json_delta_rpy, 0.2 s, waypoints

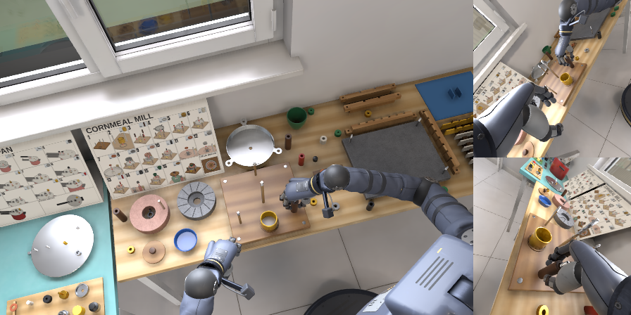R 497 -23 67, 0 3 -100, 65 76 3, 17, tips 15 30 124, 24 61 125, 6 63 125, -10 43 56, -22 42 51. L 420 260 212, 0 0 -100, -64 77 0, 45, tips 15 -17 124, 24 -76 125, 6 -77 125, -10 -40 66, -21 -39 60. Base. Camera 134 310 1307, 44 -19 -88, -55 -83 -9

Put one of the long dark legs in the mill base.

{"right": {"position": {"x": 0.3, "y": -0.9, "z": 8.9}, "rotation": {"roll": 0.0, "pitch": 0.1, "yaw": 0.0}, "grip": 0.23, "thumb": {"thumb_x": 0.0, "thumb_y": -3.0, "thumb_z": 0.0}, "index": {"index_x": 0.0, "index_y": 3.0, "index_z": 0.0}, "middle": {"middle_x": 0.0, "middle_y": 3.0, "middle_z": 0.0}, "ring": {"ring_x": -0.6, "ring_y": -0.9, "ring_z": -0.1}, "little": {"little_x": 0.4, "little_y": 0.0, "little_z": 0.1}}, "left": {"position": {"x": 0.2, "y": -0.1, "z": 0.0}, "grip": 0.47, "thumb": {"thumb_x": 0.1, "thumb_y": 0.3, "thumb_z": 0.0}, "index": {"index_x": 0.0, "index_y": -0.2, "index_z": 0.0}, "middle": {"middle_x": 0.0, "middle_y": -0.2, "middle_z": 0.0}, "ring": {"ring_x": 0.0, "ring_y": 0.0, "ring_z": -0.7}, "little": {"little_x": 0.2, "little_y": 0.0, "little_z": 0.1}}}
